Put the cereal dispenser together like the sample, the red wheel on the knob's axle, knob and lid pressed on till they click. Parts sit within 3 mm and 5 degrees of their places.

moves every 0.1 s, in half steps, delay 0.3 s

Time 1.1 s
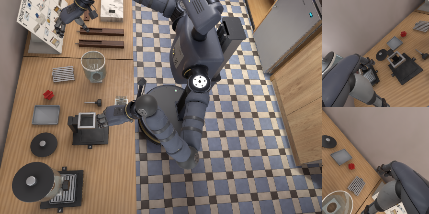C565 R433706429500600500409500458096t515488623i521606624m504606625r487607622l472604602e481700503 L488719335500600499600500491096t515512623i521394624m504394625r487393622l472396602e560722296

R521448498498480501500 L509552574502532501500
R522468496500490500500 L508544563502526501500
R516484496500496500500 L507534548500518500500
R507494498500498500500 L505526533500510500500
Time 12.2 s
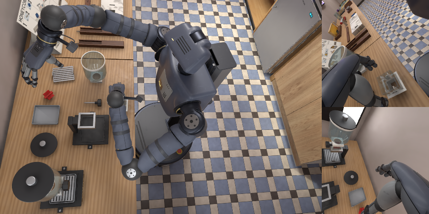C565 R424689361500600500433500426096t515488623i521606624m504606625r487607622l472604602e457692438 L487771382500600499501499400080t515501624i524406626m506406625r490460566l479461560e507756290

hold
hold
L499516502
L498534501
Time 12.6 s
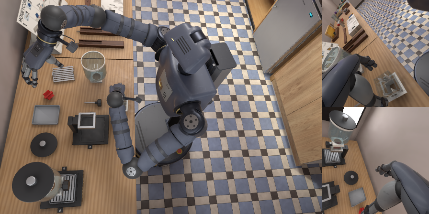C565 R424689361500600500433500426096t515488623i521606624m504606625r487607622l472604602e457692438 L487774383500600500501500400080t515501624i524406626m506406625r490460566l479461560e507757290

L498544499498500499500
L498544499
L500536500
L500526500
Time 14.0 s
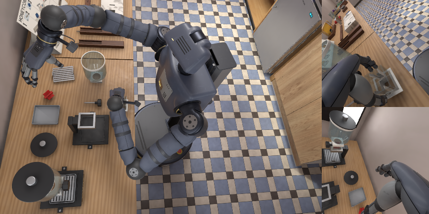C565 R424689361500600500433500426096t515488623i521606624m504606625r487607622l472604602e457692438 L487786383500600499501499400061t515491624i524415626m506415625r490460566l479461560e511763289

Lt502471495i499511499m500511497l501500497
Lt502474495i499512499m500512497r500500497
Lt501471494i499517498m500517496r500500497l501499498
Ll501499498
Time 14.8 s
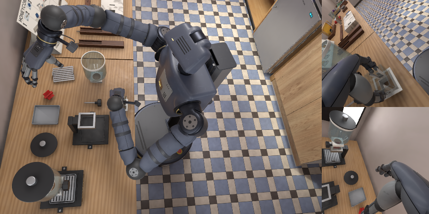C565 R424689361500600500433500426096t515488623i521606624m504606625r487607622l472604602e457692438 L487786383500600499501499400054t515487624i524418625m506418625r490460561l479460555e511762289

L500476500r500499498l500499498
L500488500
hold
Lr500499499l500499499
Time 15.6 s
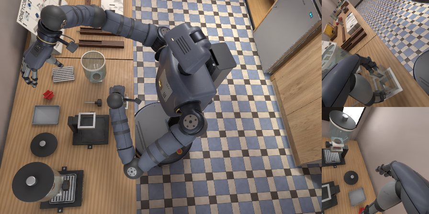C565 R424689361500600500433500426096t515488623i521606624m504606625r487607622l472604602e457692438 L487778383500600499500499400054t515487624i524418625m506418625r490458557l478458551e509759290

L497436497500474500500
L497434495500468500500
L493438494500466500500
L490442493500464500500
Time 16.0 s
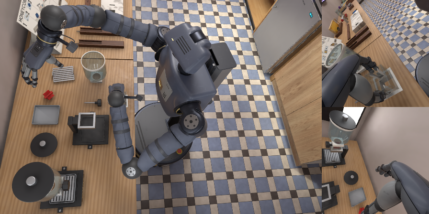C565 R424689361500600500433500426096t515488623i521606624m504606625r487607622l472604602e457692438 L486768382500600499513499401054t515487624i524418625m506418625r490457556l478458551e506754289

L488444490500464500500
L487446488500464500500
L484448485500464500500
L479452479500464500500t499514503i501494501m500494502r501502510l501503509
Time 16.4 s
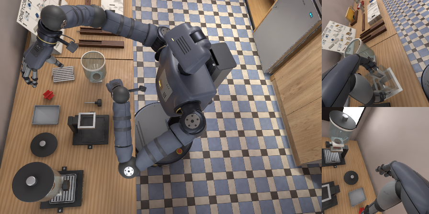C565 R424689361500600500433500426096t515488623i521606624m504606625r487607622l472604602e457692438 L484756380500600500539500408054t515487624i524418625m507418625r490457556l478458551e502746289

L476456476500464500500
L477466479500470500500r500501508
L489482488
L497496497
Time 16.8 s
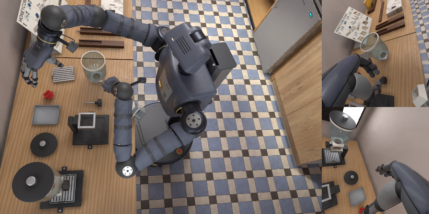C565 R424689361500600500433500426096t515488623i521606624m504606625r487607622l472604602e457692438 L480745376500600500562500421036t515476624i524425625m506425625r490460564l479461558e500738288

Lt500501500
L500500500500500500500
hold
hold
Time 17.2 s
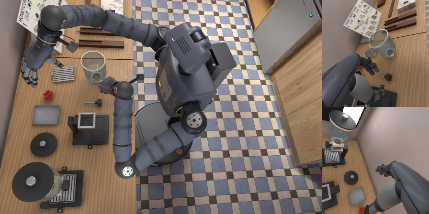C565 R424689361500600500433500426096t515488623i521606624m504606625r487607622l472604602e457692438 L479743375500600500567500426045t515483625i524423625m506423625r490460566l479461560e500736288

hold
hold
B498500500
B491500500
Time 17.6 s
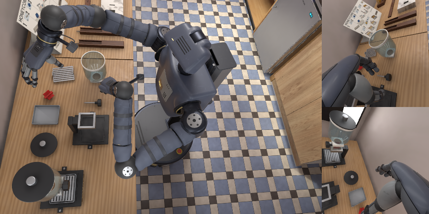C565 R424689361500600500433500426096t515488623i521606624m504606625r487607622l472604602e457692438 L479743375500600500567500426045t515483625i524423625m506423625r490460566l479461560e500736288

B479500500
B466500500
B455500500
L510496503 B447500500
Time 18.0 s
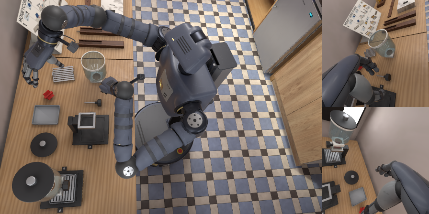C565 R426690362500600500433500426096t515488623i521606624m504606625r487607622l472604602e461692439 L481743376501600500567500426045t515483625i524423625m506423625r490460566l479461560e504736289

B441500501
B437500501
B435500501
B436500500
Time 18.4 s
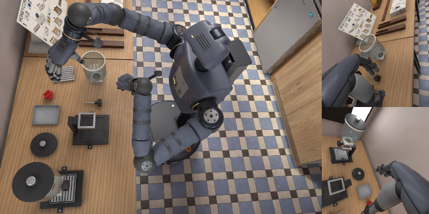C565 R448689369500600500433500426096t515488623i521606624m504606625r487607622l472604602e481692446 L503743382501600500567500426045t515483625i524423625m506423625r490460566l479461560e525736295

B440500500
B447500500
B456500500
B466500500
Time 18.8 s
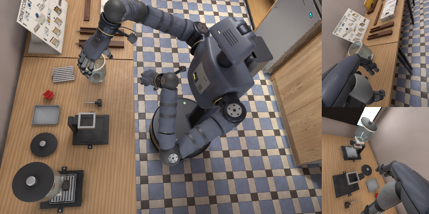C565 R475689377499600500433500426096t515488623i521606624m504606625r487607622l472604602e507692454 L530743391500600500567500426045t515483625i524423625m506423625r490460566l479461560e551736303

B478500500
B490500500
hold
hold
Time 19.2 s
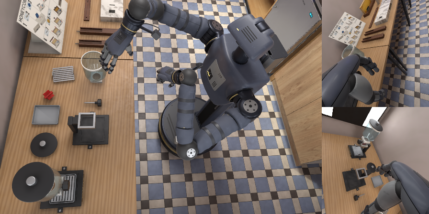C565 R490689382499600500433499426096t515488623i521606624m504606625r487607622l472604602e522692459 L545743395500600500567500426045t515483625i524423625m506423625r490460566l479461560e566736308

hold
hold
hold
hold
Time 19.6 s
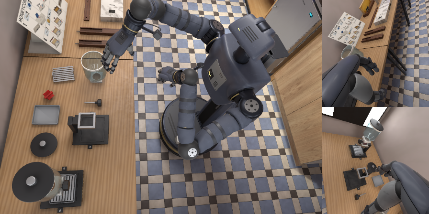C565 R489689381500600500433500426096t515488623i521606624m504606625r487607622l472604602e522692459 L544743395501600500567500426045t515483625i524423625m506423625r490460566l479461560e566736308

hold
hold
hold
hold
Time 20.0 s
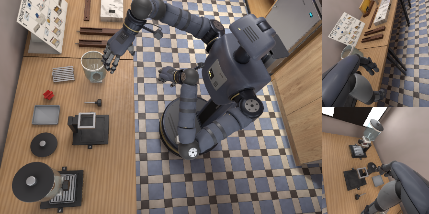C565 R489689381500600500433500426096t515488623i521606624m504606625r487607622l472604602e522692459 L544743395500600500567500426045t515483625i524423625m506423625r490460566l479461560e566736308

hold
R500506500 L500506500
R500516500e500516500 L500516500e500516500
R500528500e501528498 L500528500e500528500
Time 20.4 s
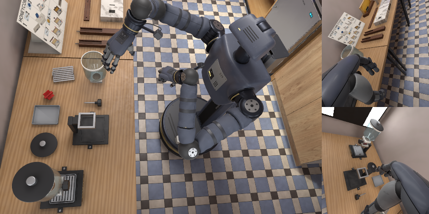C565 R489689381500600500433500426096t515488623i521606624m504606625r487607622l472604602e522692459 L544743395500600500567500426045t515483625i524423625m506423625r490460566l479461560e566736308

R500538500e501538498 L500538500e500538500
R500546500e499544502 L500546500e500544500
R500552500e499550504 L500552500e502550499
R500550500e498548501 L500550500e502550499
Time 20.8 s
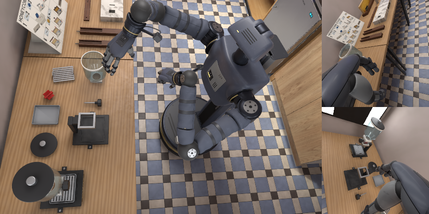C565 R489695381500600500433500426096t515488623i521606624m504606625r487607622l472604602e522697459 L544749395500600500567500426045t515483625i524423625m506423625r490460566l479461560e566741308

R500542500e500542500 L500542500e500542500
R500542500e500542500 L502542501e500542500
R502540501e500542500 L502540501e500540500
R500540500e500542500 L500540500e500540500
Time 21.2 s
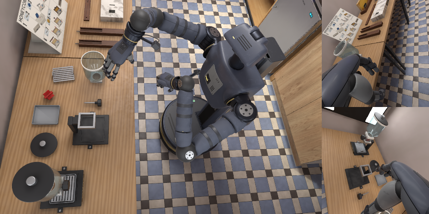C565 R489705381500600500433500426096t515488623i521606624m504606625r487607622l472604602e522707459 L544759395501600500567500426045t515483625i524423625m506423625r490460566l479461560e566752308

R500538500e500538500 L500538500e500538500
R500536500e500536500 L500536500e500538500
R502534501e500536500 L500534500e500536500
R502538501e500538500 L500536500e500538500
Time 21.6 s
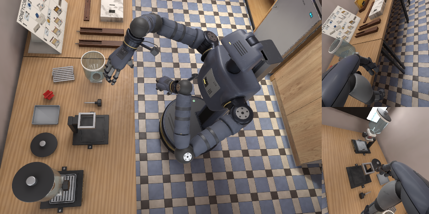C565 R489714381500600500433500426096t515488623i521606624m504606625r487607622l472604602e522716459 L544768395500600500567500426045t515483625i524423625m506423625r490460566l479461560e566761308

R500540500e500538500 L500538500e500538500
R500538500e500538500 L500538500e500538500
R500534500e501536498 L500536500e500536500
R500536500e501536498 L502536501e500536500
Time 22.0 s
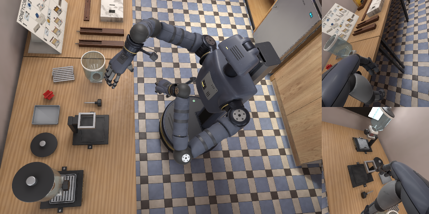C565 R489722381500600500433500426096t515488623i521606624m504606625r487607622l472604602e522724460 L544776395500600500567500426045t515483625i524423625m506423625r490460566l479461560e566769308

R500538500e500538500 L502538501e500538500
R500536500e500536500 L500536500e500536500
R500526500e503530497 L500528500e498530501
R502514501e504520495 L500514500e495520503
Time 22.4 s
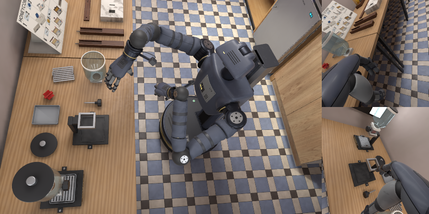C565 R489730381500600500433500426096t515488623i521606624m504606625r487607622l472604602e522732459 L544784395500600500567500426045t515483625i524423625m506423625r490460566l479461560e566777308

hold
L500500500
R500500500
hold
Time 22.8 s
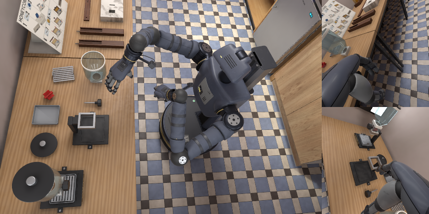C565 R489734382500600500433500426096t515488623i521606624m504606625r487607622l472604602e522737459 L544788395501600500567500426045t515483625i524423625m506423625r490460566l479461560e566781308

hold
hold
hold
hold
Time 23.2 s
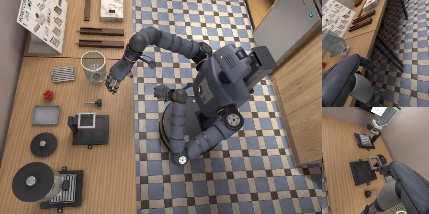C565 R489734381500600500433500426096t515488623i521606624m504606625r487607622l472604602e522737459 L544788395500600500567500426045t515483625i524423625m506423625r490460566l479461560e566781308

hold
hold
hold
hold
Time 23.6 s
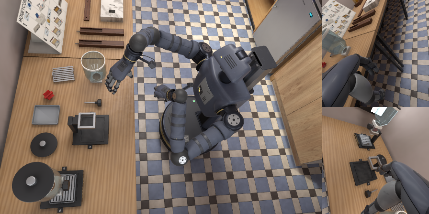C565 R489734381500600500433500426096t515488623i521606624m504606625r487607622l472604602e522737459 L544788395500600500567500426045t515483625i524423625m506423625r490460566l479461560e566781308

L505516485499502502500t500508500i500493500m500493500
L510534466498504501500t500516500i500485500m500484500
L514558446494510505500t500518500i500482500m500482500
L515574436493518508500
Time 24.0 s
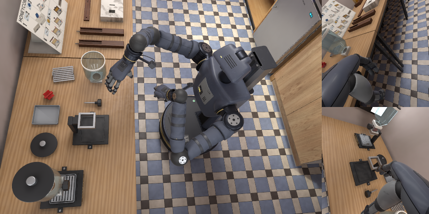C565 R489734382500600500433500426096t515488623i521606624m504606625r487607622l472604602e522737459 L545789394500600500567500425048t515484625i524421625m506421625r490460566l479461560e567782307

L516584434491526510500
L516588434490530512500
L516592438490532514500
L518594441492534514500
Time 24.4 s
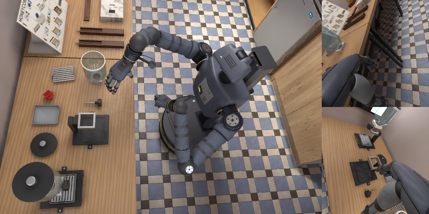C565 R489734381500600500433500426096t515488623i521606624m504606625r487607622l472604602e522737459 L547804381494600495557499418084t515502625i524404625m506404625r490460566l479461560e581792295

L519596443494536513500
L522596446494536513500
L528596448493534515500
L533596452495534515500
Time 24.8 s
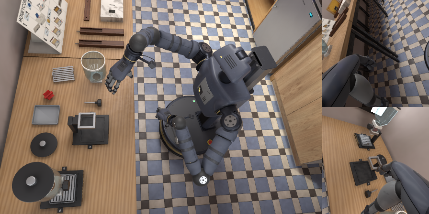C565 R489734381500600500433500426096t515488623i521606624m504606625r487607622l472604602e522737459 L551824368483598492535499406084t515503625i524404625m506404625r490460566l479461560e604799284

L539596455495532517500
L546596459496528520500
L554594466498526522500
L561594470499524525500
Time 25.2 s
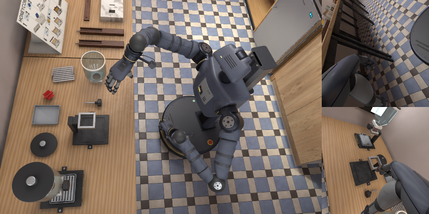C565 R489734381500600500433500426096t515488623i521606624m504606625r487607622l472604602e522737459 L557844358470595494511497401084t515503625i524404625m506403625r490460566l479461560e624799278

L567592478500520529500
L574588484501518532500
L579584494502514534500
L582580499502510534500
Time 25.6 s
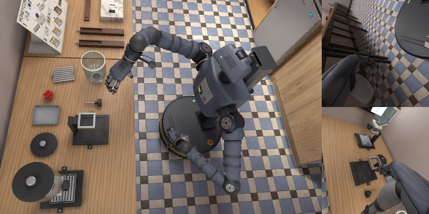C565 R489734381500600500433500426096t515488623i521606624m504606625r487607622l472604602e522737459 L569865352453588500495497400084t515503625i524404625m506403625r490460566l479461560e641794276

L585576509504508535500
L587572516505504533500
L586566526503496526500
L584562534503492518500
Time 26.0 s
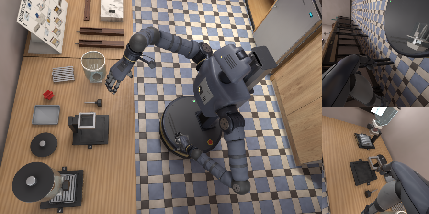C565 R489734381500600500433500426096t515488623i521606624m504606625r487607622l472604602e522737459 L586882352433574506487496401084t515503625i524404625m506403625r490460566l479461560e650793276

L582562539502488513500
L580562545500488513500
L578564553499488510500e537562557
L570564559500490508500
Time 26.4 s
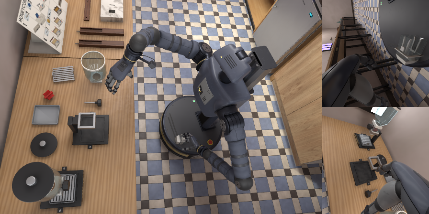C565 R490734381500600500433500426096t515488623i521606624m504606625r487607622l472604602e522737459 L604895358422562504492497400084t515503625i524404625m506403625r490460566l479461560e660803284

L552562555501494504500
L534560546499496502500
L512550529
L500536515
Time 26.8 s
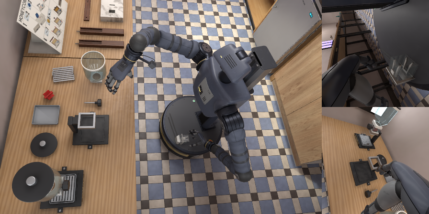C565 R489734381500600500433500426096t515488623i521606624m504606625r487607622l472604602e522737459 L619909370418557499499497400084t515503625i524403625m506403625r490460566l479461560e667816297

L494518505
L498506501
hold
hold
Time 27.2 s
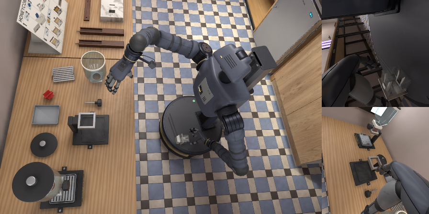C565 R489734381500600500433500426096t515488623i521606624m504606625r487607622l472604602e522737459 L620916374418557498500496400084t515503625i524403625m506403625r490460566l479461560e667823303

L490520499504498501500
L480540498506496502500
L475548499
L475548499
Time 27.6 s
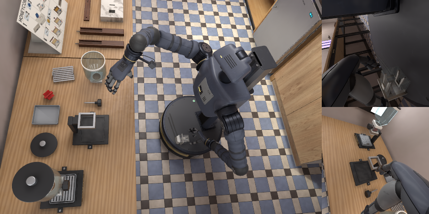C565 R489734382500600500433500426096t515488623i521606624m504606625r487607622l472604602e522737459 L619918374418557498501497400084t515503625i524403625m506403625r490460566l479461560e666824304

L479540500
L485528500
L492516500
hold
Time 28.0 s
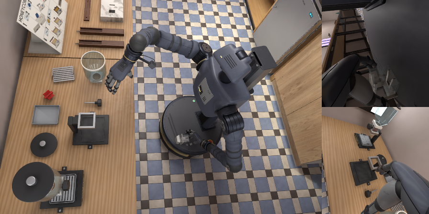C565 R489734382500600500433500426096t515488623i521606624m504606625r487607622l472604602e522737459 L614928374417556498502499400084t515503625i524403625m506403625r490460566l479461560e660830310

hold
hold
Lt500496500i500506500m500505500
Lt500489500i500513500m500512500
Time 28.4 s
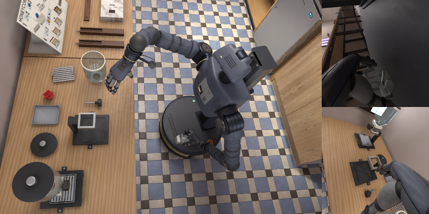C565 R489734381500600500433500426096t515488623i521606624m504606625r487607622l472604602e522737459 L613930374417556498502499400084t515503625i524403625m506403625r490460566l479461560e659832311

Li500513500m500512500
Lt500490499i500512500m500512500
Lt500491500i500505500m500505500
Lt500502500i499500500m500505500
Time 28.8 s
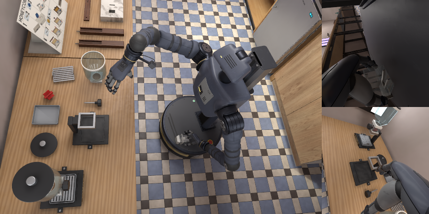C565 R489734381500600500433500426096t515488623i521606624m504606625r487607622l472604602e522737459 L613930373417556498502499400064t515494625i524415625m506414625r490460566l479461560e659832311

Lt500495500i499503500
Lt501482498i499510499m500508498r500500498l500499498
Lt502469495i499515498m500513497r500500497l501500497
Lt503467494i499516498m500514497r500500497l501500497
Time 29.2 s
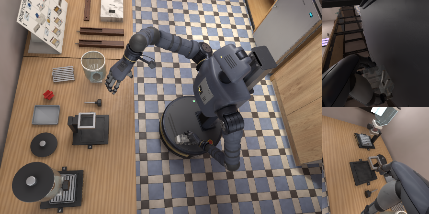C565 R489734381500600500433500426096t515488623i521606624m504606625r487607622l472604602e522737459 L613930373417556498502499400058t515492625i523418625m506420625r490460566l479461560e659832311

Lt503466493i499517497m499516496r500500497l501499497
Li499518497r500500497l501500497
Lr500500497l500500498
Lr500500497l500500498
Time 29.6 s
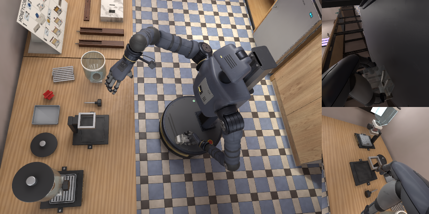C565 R489734381500600500433500426096t515488623i521606624m504606625r487607622l472604602e522737459 L613930373417556498502499400054t515489624i524420625m506420625r490460562l479461556e659832311

L500496500
L500484500m500516496r500499497l500499498
L500468500e507484477
L500458500
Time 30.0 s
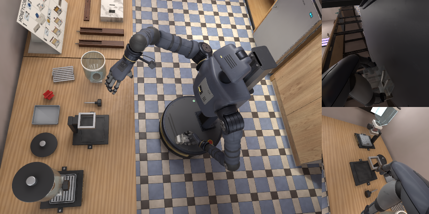C565 R489734381500600500433500426096t515488623i521606624m504606625r487607622l472604602e522737459 L613930373417556498502499400054t515489625i524420625m506420625r490460559l479460553e659831311

L500456500r500499499l500499499
L502464501
L500474500
Lr499499499
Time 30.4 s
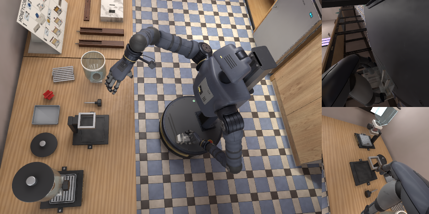C565 R489734381500600500433500426096t515488623i521606624m504606625r487607622l472604602e522737459 L613922373418557498502499400054t515489625i524420625m507420625r490459557l478459552e662827305

hold
hold
hold
R500498500 L500496500
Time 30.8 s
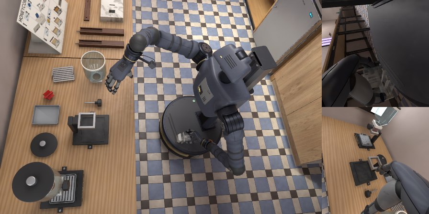C565 R489734381500600500433500426096t515488623i521606624m504606625r487607622l472604602e522737459 L613919373418557498502499400054t515489625i524420625m507420625r490458556l478459551e663825304

R500490500e500490500 L500490500e498490499
R500480500e499480502 L500480500e498480501
R502472501e499470502 L500472500e498472501
R500466500e499464502 L500464500e499466502
R500456500e500456500 L500456500e500458500
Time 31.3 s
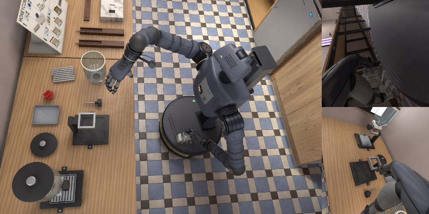C565 R489733381500600500433500426096t515488623i521606624m504606625r487607622l472604602e522736459 L613917373418557498502499400054t515489625i524420625m507420625r490457556l478459551e663824304

R500448500e501450496 L500448500e503452497
R502444501e504450495 L502446501e506450495
R500450500e501454498 L502452501e503454497
R500458500e500458500 L500458500e500458500
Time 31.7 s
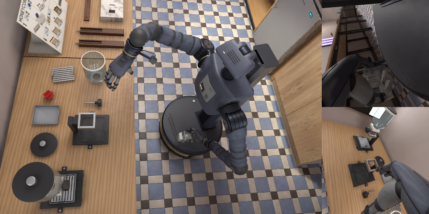C565 R489723381500600500433500426096t515488623i521606624m504606625r487607622l472604602e522726458 L613907373418556498502499400054t515489625i524420625m507420625r490457556l478459551e663814303

R500460500e500460500 L500458500e500458500
R500458500e500458500 L500456500e500458500
R500460500e499458502 L502460501e499458502
R500458500e499458502 L500458500e499458502
